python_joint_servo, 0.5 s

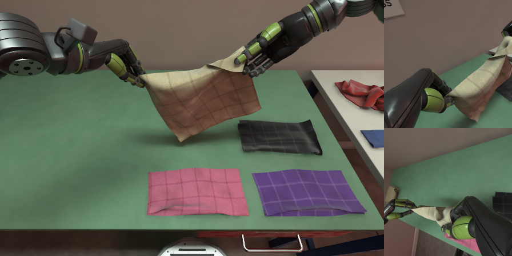R joints 117 51 -109 93 145 -60 60, 461 -99 1182, -49 81 -33, 73 17 -67, 0, tips 15 41 125, 21 52 126, 4 49 127, -13 47 122, -28 49 109. L joints 103 64 -90 126 72 -49 67, 464 125 1127, 10 -46 -88, -96 19 -21, 0, tips 15 -39 125, 21 -51 126, 4 -49 126, -13 -47 122, -28 -49 109. Torso joints 442. Base. Head 0 52. Camera 98 0 1405, 62 0 -78, 0 -100 0
right.servo_j([2.046, 0.894, -1.902, 1.630, 2.539, -1.055, 1.043])
right.gripper.move(0.000)
right.move_thumb(0.015, 0.041, 0.125)
right.move_index(0.021, 0.052, 0.126)
right.move_middle(0.004, 0.049, 0.127)
right.move_ring(-0.013, 0.047, 0.122)
right.move_little(-0.028, 0.049, 0.109)
left.servo_j([1.799, 1.112, -1.566, 2.194, 1.265, -0.852, 1.177])
left.gripper.move(0.000)
left.move_thumb(0.015, -0.039, 0.125)
left.move_index(0.021, -0.051, 0.126)
left.move_middle(0.004, -0.049, 0.126)
left.move_ring(-0.013, -0.047, 0.122)
left.move_little(-0.028, -0.049, 0.109)
torso.move(0.442)
base.move(0.000, 0.000, 0.000)
head.move(0.004, 0.900)

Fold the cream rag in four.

right.servo_j([2.000, 0.871, -1.889, 1.581, 2.536, -1.096, 0.956])
right.move_thumb(0.017, 0.062, 0.117)
right.move_index(0.020, 0.040, 0.121)
right.move_middle(0.005, 0.042, 0.123)
right.move_ring(-0.013, 0.048, 0.122)
right.move_little(-0.028, 0.050, 0.109)
left.servo_j([1.946, 1.019, -1.579, 2.228, 1.101, -1.125, 1.334])
left.move_thumb(0.017, -0.058, 0.118)
left.move_index(0.020, -0.039, 0.121)
left.move_middle(0.004, -0.044, 0.124)
left.move_ring(-0.013, -0.048, 0.122)
left.move_little(-0.028, -0.050, 0.109)
torso.move(0.441)
head.move(0.003, 0.900)
